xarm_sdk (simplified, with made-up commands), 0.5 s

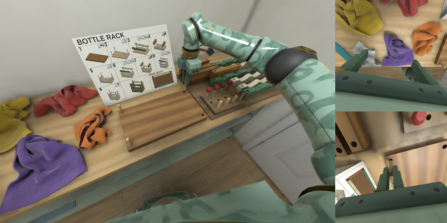R 605 -189 102, 0 1 -100, -98 -20 0, 10. L 450 458 269, 0 0 -100, 0 -100 0, 110. Base. Camera 183 -14 444, 59 -12 -80, -20 -98 0
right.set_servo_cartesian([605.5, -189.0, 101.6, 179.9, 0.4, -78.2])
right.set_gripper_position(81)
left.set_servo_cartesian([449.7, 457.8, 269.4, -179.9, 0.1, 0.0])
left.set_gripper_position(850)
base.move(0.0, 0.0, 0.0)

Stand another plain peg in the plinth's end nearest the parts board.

right.set_servo_cartesian([606.7, -188.4, 92.3, 180.2, 0.4, -78.2])
right.set_gripper_position(4)
left.set_servo_cartesian([449.5, 457.6, 269.5, -180.0, 0.0, 0.0])
